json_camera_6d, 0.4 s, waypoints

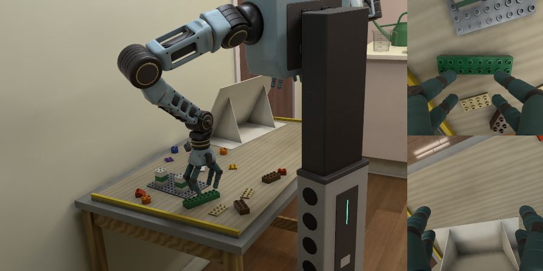R 342 -219 1860, 7 94 32, -79 25 -55, 112, tips 19 -66 131, 19 66 131, -19 66 131, -19 -66 131. L 1 162 1472, 7 94 32, 82 -24 52, 48, tips 18 32 131, 19 -32 131, -19 -32 131, -19 32 131. Base. Camera 1465, -7 -94 -32
{"right": {"position": [0.342, -0.219, 1.860], "rotation": [0.603, 0.217, -0.768, -0.795, 0.247, -0.554], "gripper": 0.112, "thumb": [0.019, -0.066, 0.131], "index": [0.019, 0.066, 0.131], "middle": [-0.019, 0.066, 0.131], "ring": [-0.019, -0.066, 0.131]}, "left": {"position": [0.001, 0.162, 1.472], "rotation": [-0.566, -0.230, 0.792, 0.822, -0.236, 0.519], "gripper": 0.048, "thumb": [0.018, 0.032, 0.131], "index": [0.019, -0.032, 0.131], "middle": [-0.019, -0.032, 0.131], "ring": [-0.019, 0.032, 0.131]}, "base": [0.000, 0.000, 0.000]}

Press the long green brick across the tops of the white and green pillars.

{"right": {"position": [0.342, -0.218, 1.860], "rotation": [0.603, 0.217, -0.768, -0.795, 0.246, -0.554], "gripper": 0.112, "thumb": [0.019, -0.066, 0.131], "index": [0.019, 0.066, 0.131], "middle": [-0.019, 0.066, 0.131], "ring": [-0.019, -0.066, 0.131]}, "left": {"position": [0.001, 0.172, 1.475], "rotation": [-0.567, -0.229, 0.791, 0.821, -0.236, 0.520], "gripper": 0.048, "thumb": [0.018, 0.032, 0.132], "index": [0.019, -0.032, 0.131], "middle": [-0.019, -0.032, 0.131], "ring": [-0.019, 0.032, 0.131]}, "base": [0.000, 0.000, 0.000]}
